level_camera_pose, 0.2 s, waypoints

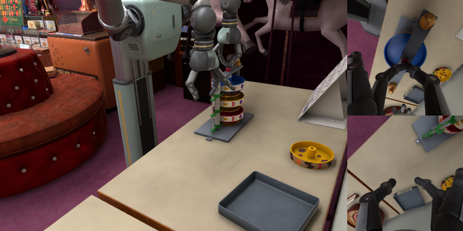R 80 339 867, -1 100 0, 91 1 41, 41, tips 0 -30 145, 23 102 129, 0 29 147, -23 98 133. L 205 314 1118, -1 100 -1, 97 0 -26, 0, tips 0 8 144, 23 -94 136, 0 -2 145, -23 -92 138. Base. Camera 1385, -3 43 90, 100 6 0
R520585467499600500591501541041t500500500i500500500m500500500r500500500 L551579530499600499597500474000t500500500i500500500m500500500r500500500 B500500500

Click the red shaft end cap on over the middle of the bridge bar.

Rt500500499r500504496 L551578530499600499597501474000t500483490i500500499m500524483r500499499
